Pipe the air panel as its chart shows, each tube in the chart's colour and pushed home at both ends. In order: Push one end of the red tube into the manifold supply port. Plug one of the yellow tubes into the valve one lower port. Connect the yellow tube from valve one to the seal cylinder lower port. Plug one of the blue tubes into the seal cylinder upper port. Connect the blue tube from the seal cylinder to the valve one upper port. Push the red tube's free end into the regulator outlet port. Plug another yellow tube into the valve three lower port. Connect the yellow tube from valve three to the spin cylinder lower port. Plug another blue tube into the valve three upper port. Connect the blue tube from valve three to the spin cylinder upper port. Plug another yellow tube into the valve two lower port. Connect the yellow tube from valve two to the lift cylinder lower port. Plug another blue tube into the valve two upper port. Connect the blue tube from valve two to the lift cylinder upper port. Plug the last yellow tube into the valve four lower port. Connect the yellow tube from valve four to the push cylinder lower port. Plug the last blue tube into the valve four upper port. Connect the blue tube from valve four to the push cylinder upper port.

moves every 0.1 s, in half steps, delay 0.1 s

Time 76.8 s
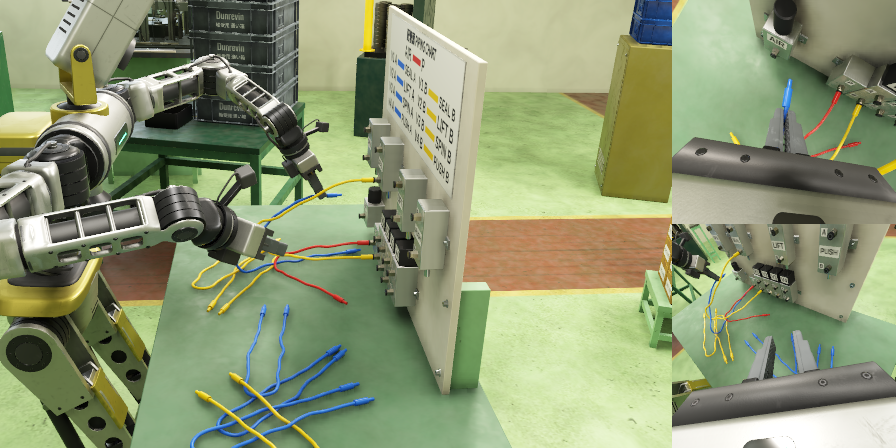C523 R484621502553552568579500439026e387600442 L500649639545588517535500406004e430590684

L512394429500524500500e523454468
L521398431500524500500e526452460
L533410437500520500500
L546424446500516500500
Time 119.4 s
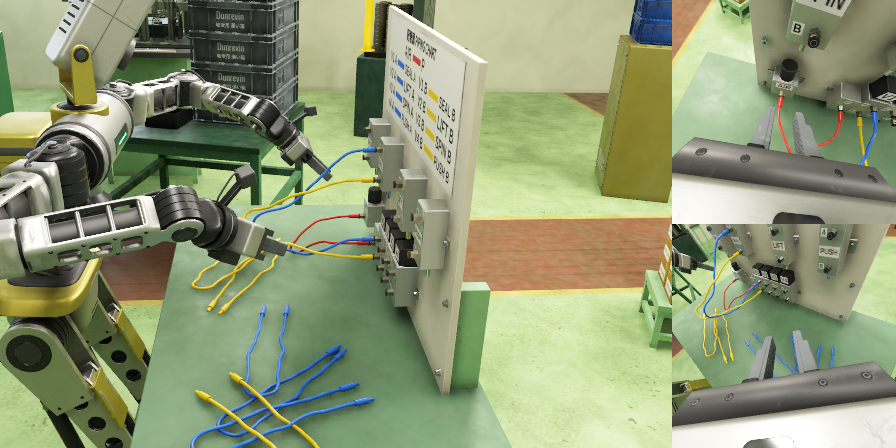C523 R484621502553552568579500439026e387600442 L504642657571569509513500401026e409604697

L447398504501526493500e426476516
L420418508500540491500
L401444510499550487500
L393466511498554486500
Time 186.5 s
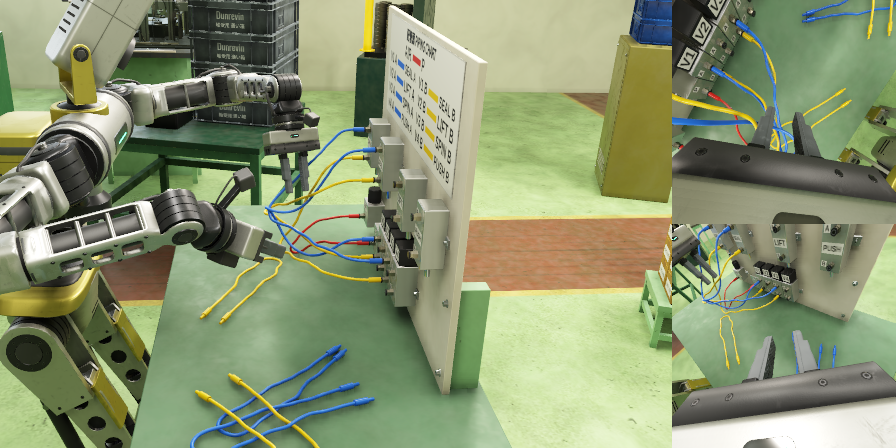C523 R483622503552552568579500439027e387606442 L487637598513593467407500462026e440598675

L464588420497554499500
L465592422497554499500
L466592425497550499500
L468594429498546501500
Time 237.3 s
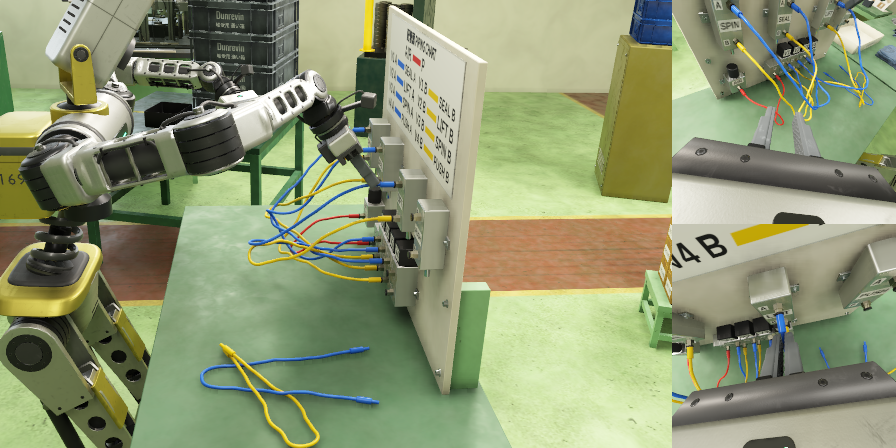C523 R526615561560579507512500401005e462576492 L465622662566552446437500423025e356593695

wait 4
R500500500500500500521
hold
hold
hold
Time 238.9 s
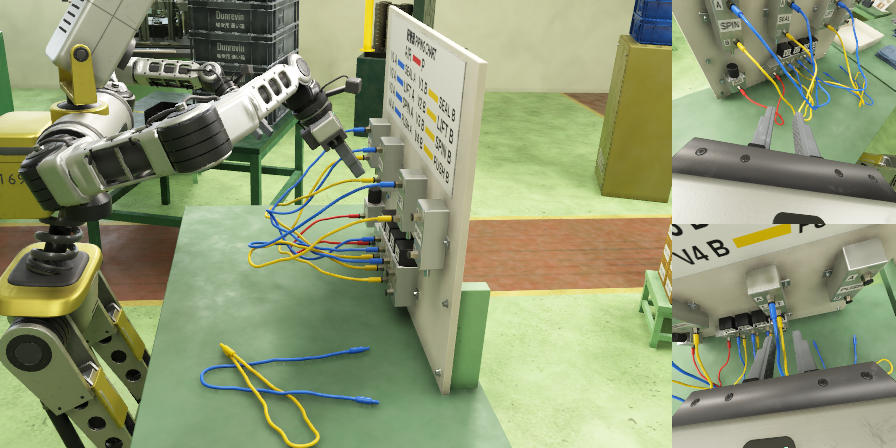C523 R517607554559581508514500401026e458573486 L465622662566552446437500423025e356593695

R490560399497492512500
R491568399498492514500
R491566397498490514500e450538428
R491566397497490512500
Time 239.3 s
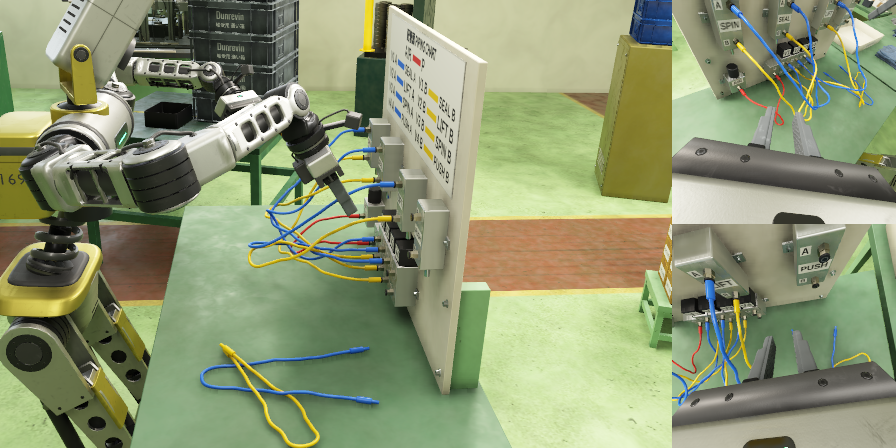C523 R514619533550586511520500402026e449581468 L465622662566552446437500423025e356593695

R491564397497490512500
R491564397495490513500
R491564397495492513500
R491564397495492513500
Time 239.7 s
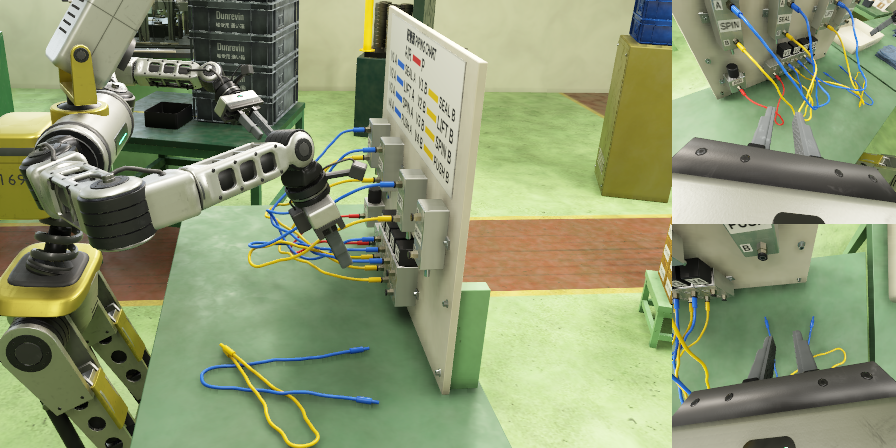C523 R512633510541591512528500404026e438589456 L465622662566552446437500423025e356593695

R491564397495490513500
R491564397495490513500
R491564397495490513500
R492564396494490511500
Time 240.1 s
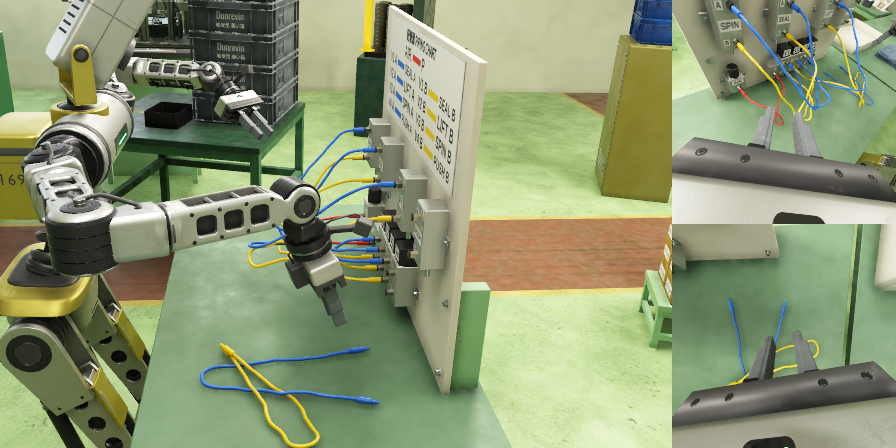C523 R509648487530595511535500406026e429595450 L465622662566552446437500423025e356593695

R491564397494492511500e481508493
R491564397494492511500e491506495
R492564400494490511500
R494570404494490511500
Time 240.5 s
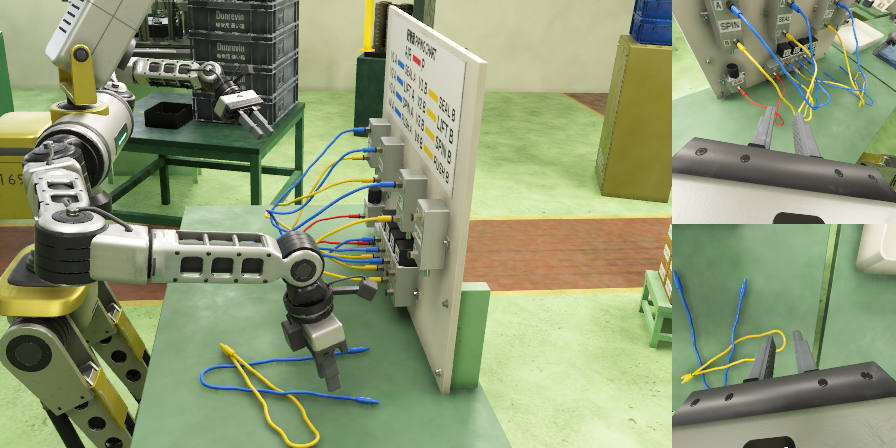C523 R507662465521597510541500409026e425598448 L465622662566552446437500423025e356593695

R498570428494494507500
R501566464497496503500
R504548489
hold
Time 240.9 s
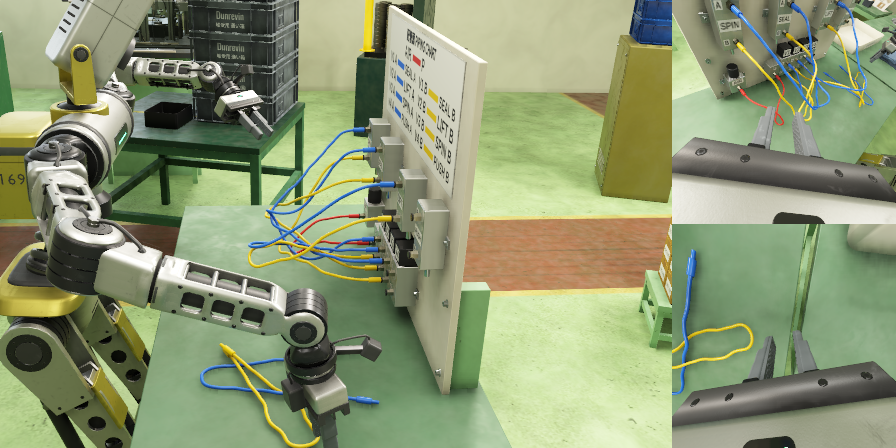C523 R507676452515598508545501411026e428602449 L465622662566552446437500423025e356593695

R500502500
hold
hold
hold
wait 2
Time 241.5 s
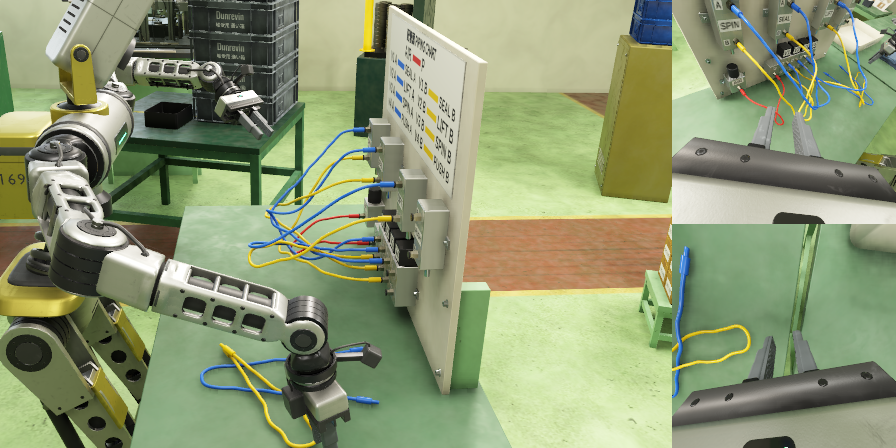C523 R507678452515598508545500411026e429602450 L465622662566552446437500423025e356593695

R491504519
R483508541
R477510550
R476510553
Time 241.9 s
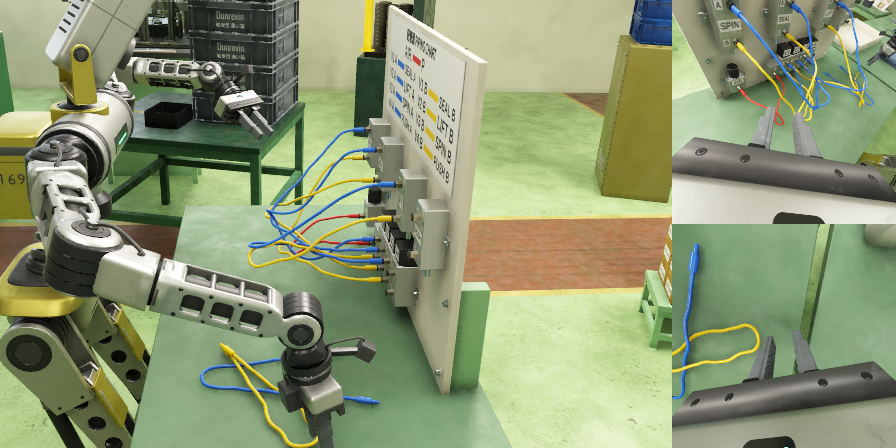C523 R504679458516598508545500411026e428602449 L465622662566552446437500423025e356593695

R477510550
R480508542
R489506525
R497502508
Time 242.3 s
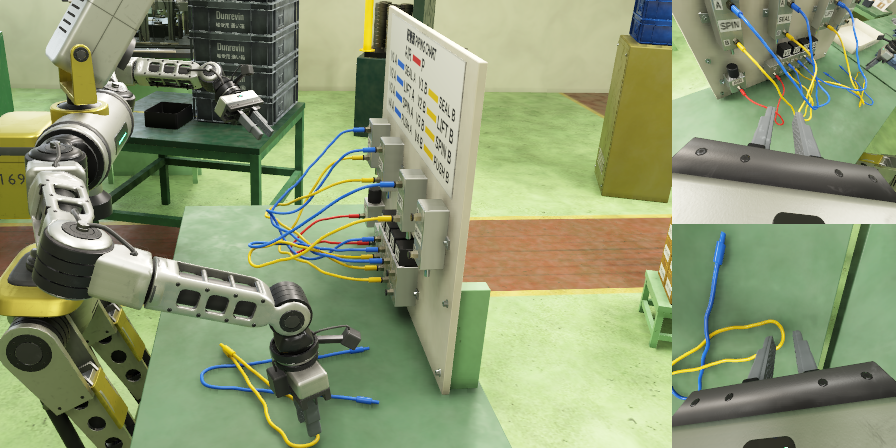C523 R500681467516598508545500411026e425602448 L465622662566552446437500423025e356593695

hold
hold
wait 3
R505524502
R509546505
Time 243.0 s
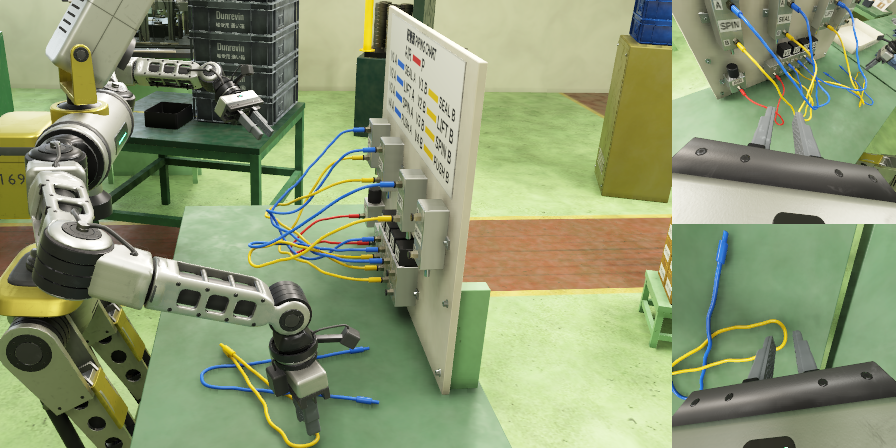C523 R500681468516598508545500411026e425602448 L465622662566552446437500423025e356593695

R506550504e520506511
R503538501
R503520501
hold
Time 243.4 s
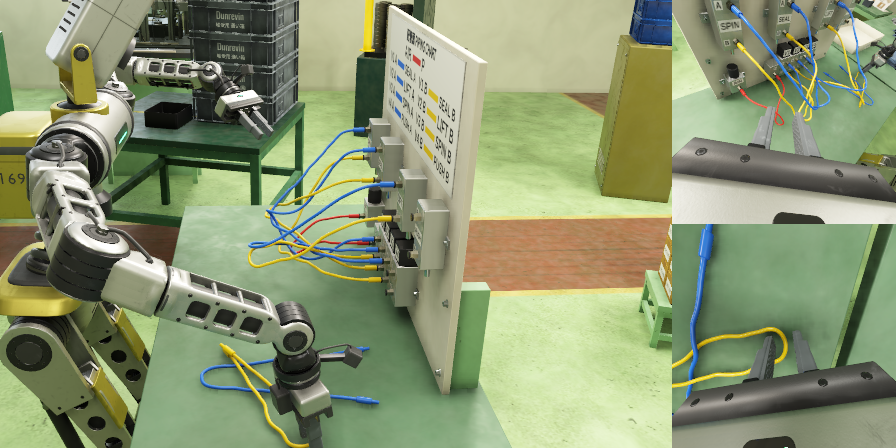C523 R501690468516598508545500411026e429604450 L465622662566552446437500423025e356593695

hold
hold
R500502500500500500474
hold
hold
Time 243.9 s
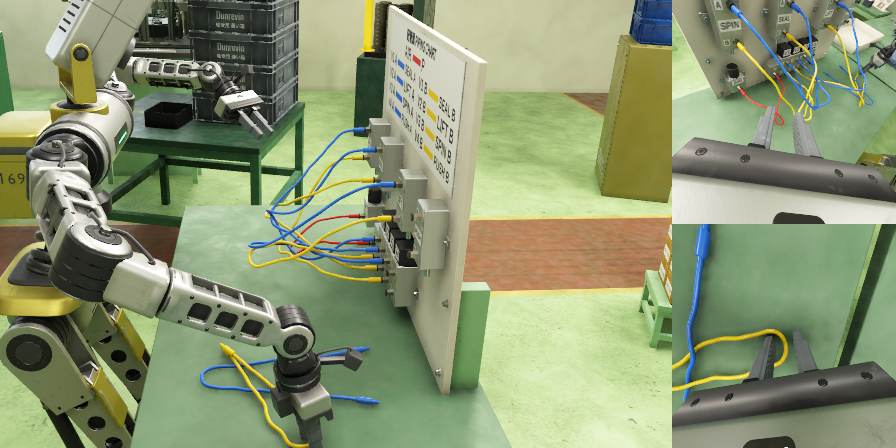C523 R501691468516598508545500411020e430604450 L465622662566552446437500423025e356593695

hold
hold
hold
hold
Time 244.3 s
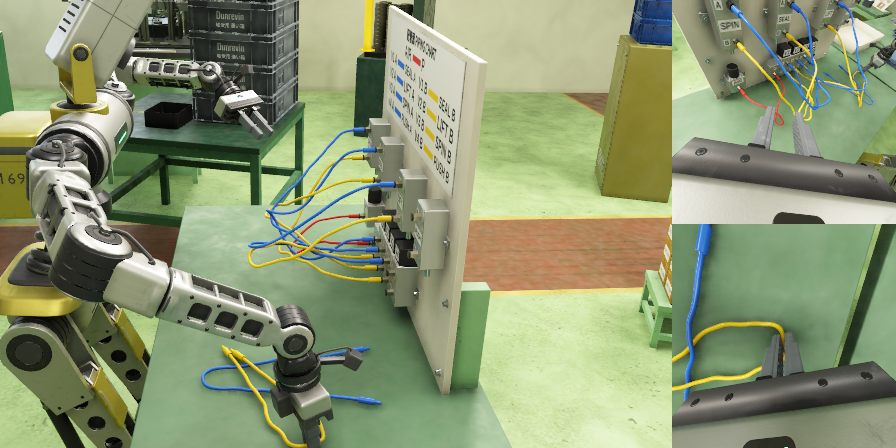C523 R501691469516598508545500411005e430604450 L465622662566552446437500423025e356593695

hold
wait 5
Re497514499
Re492522497
Re488526497
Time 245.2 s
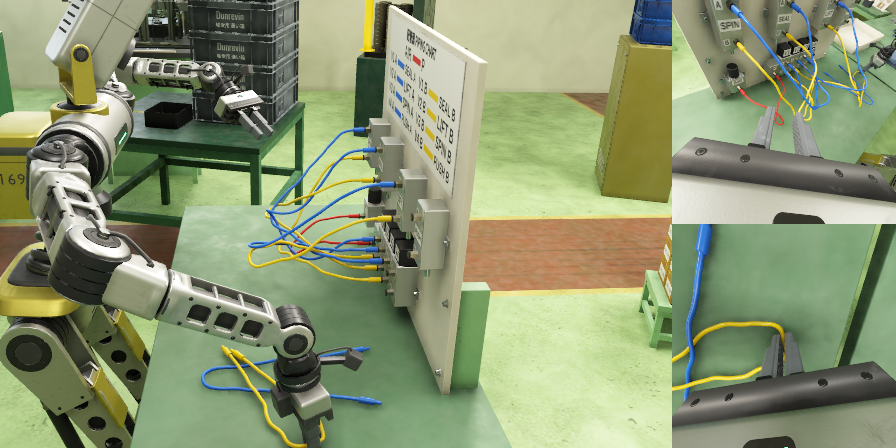C523 R501691469516598508545500411005e429605450 L465622662566552446437500423025e356593695

Re493524499
Re491522500
Re491522500
R502500499e494522501
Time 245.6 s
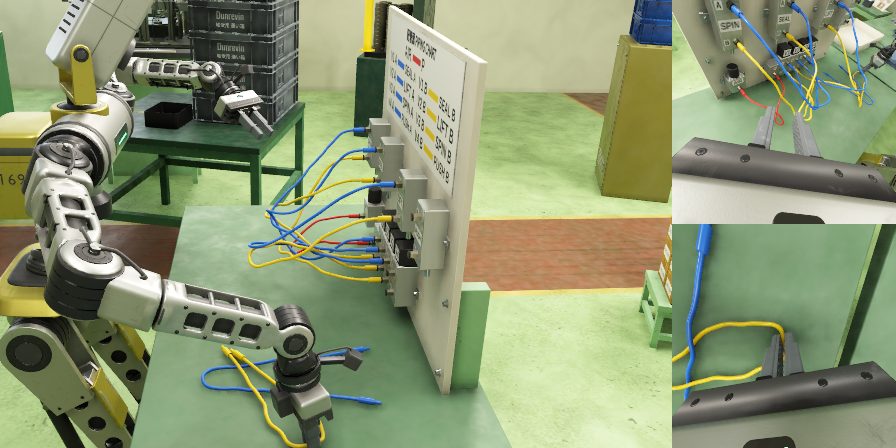C523 R501691469516598508545500411005e427611449 L465622662566552446437500423025e356593695

Re492526501
Re492524501
Re492522501
R500500500e493524503
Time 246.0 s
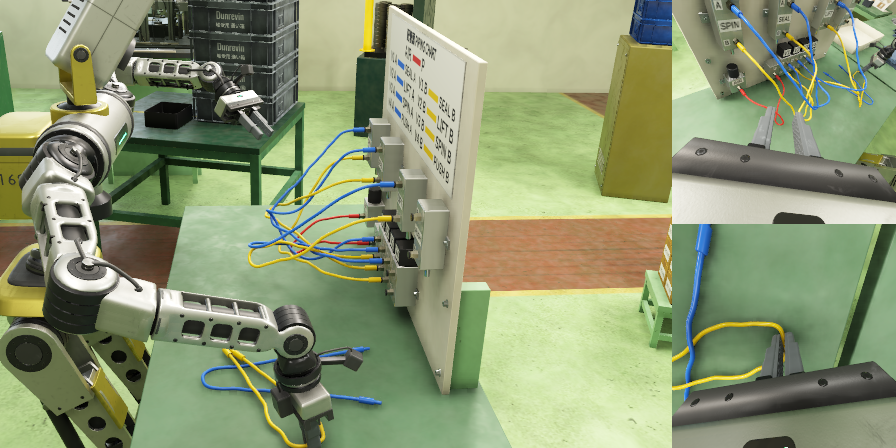C523 R501691468516598508545500411005e425616450 L465622662566552446437500423025e356593695

Re491526504
Re494528505
Re492530506
Re493532508
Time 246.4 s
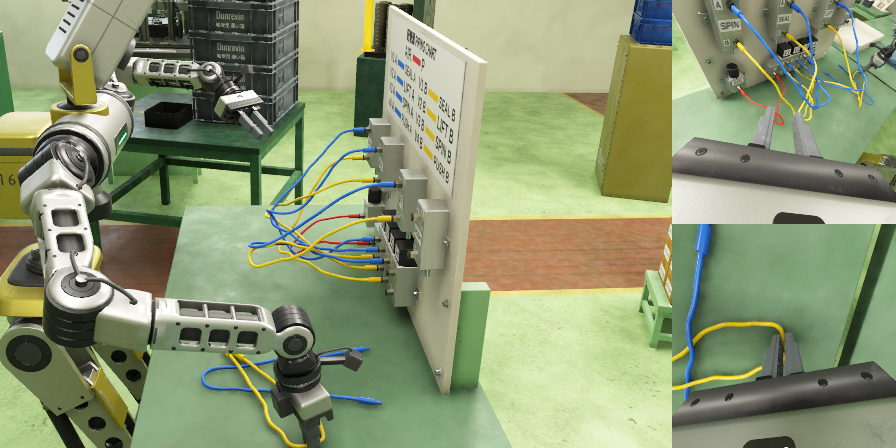C523 R501691468515598508545500411005e423621450 L465622662566552446437500423025e356593695

Re494536511
Re493538514
Re494540516
Re493542519
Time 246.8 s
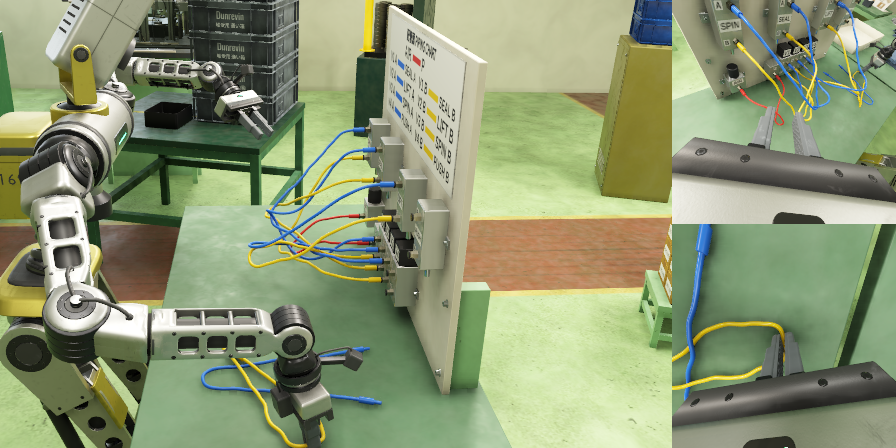C523 R501691468515598508545500411005e422629453 L465622662566552446437500423025e356593695

Re496542521
Re498544525
R501496497497500499500e498538525
R499474487489502494500e492514506
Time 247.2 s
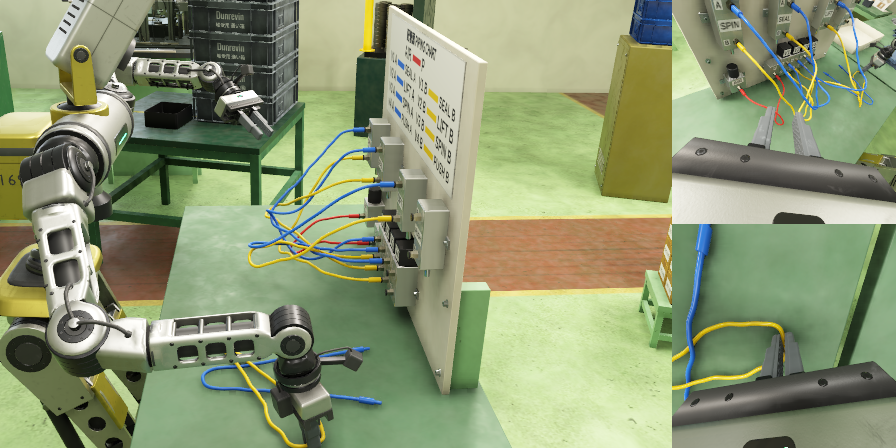C523 R501691468516598508545500411005e421638457 L465622662566552446437500423025e356594695

R498448477480504489500
R492424464474510486500
R488408453468516484500
R481402449467520484500
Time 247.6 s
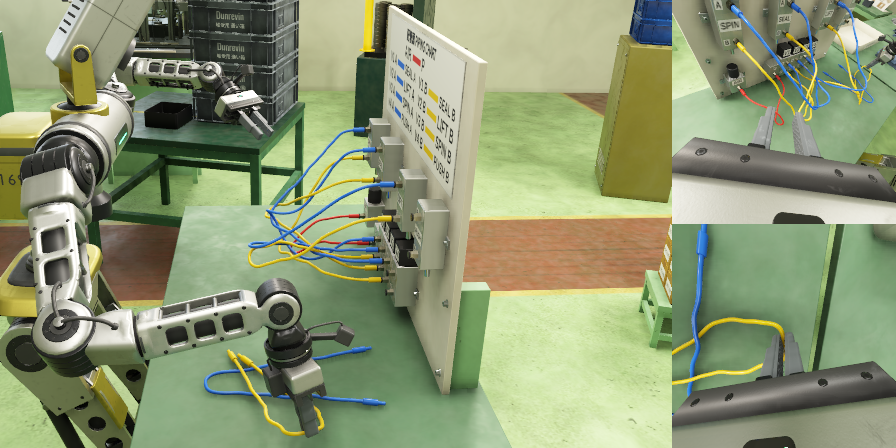C523 R500678462524597491539482410005e417637455 L465622662566552446437500423025e356593695

R477402449467524486500e481456473
R472402449469526490500e486458478
R469402450473526493500e489448476
R460404455476530495500e487420471
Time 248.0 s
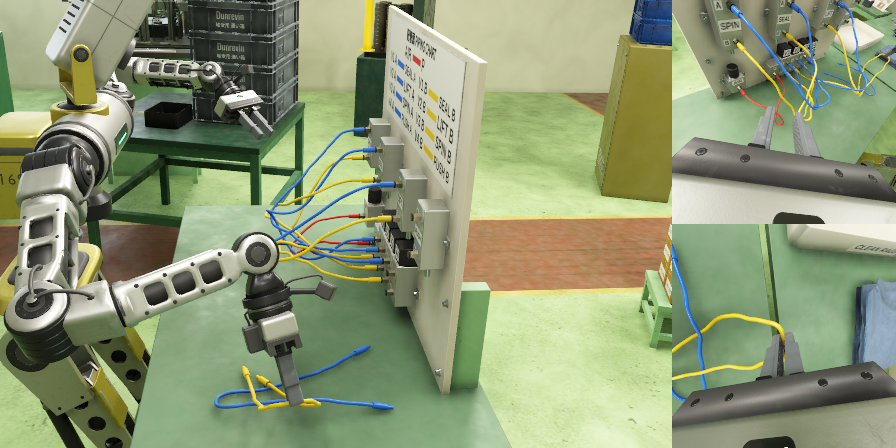C523 R495656451529588463520457412005e413626449 L465622662566552446437500423025e356593695

R452406456480534496500e483402472
R444410459486536498500e479396479
R440414464489538500500e474396486
R434416466494540501500
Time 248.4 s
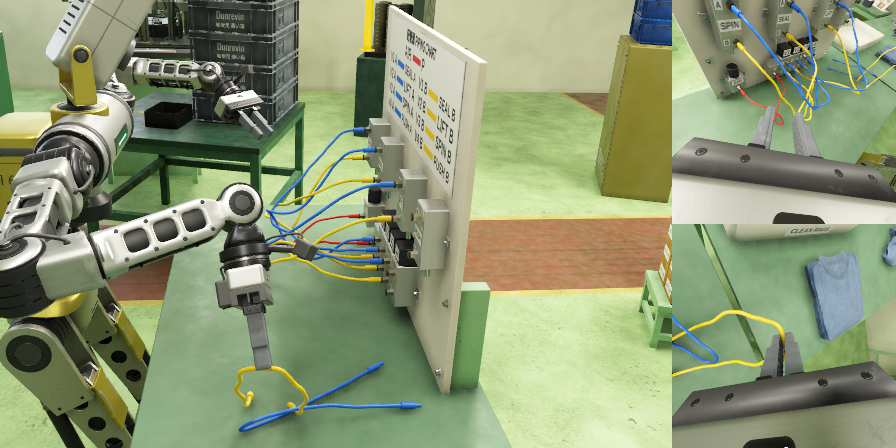C523 R484636442519582445497445417005e409606443 L465622662566552446437500423025e356594695

R436422470496538502500e465382505
R445438476498532501500e467408510
R460458485500524500500e476440511
R479480492500514500500e488468508
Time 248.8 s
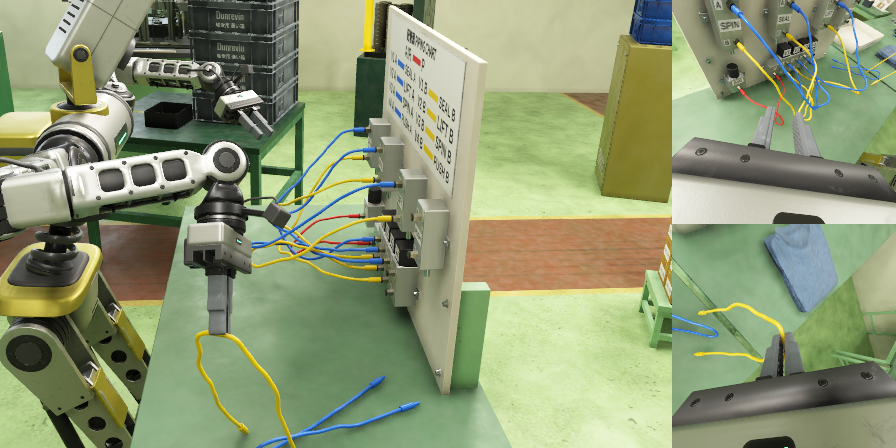C523 R471621436504580440476443422005e402583444 L465622662566552446437500423025e356593695

R494494496
hold
hold
hold
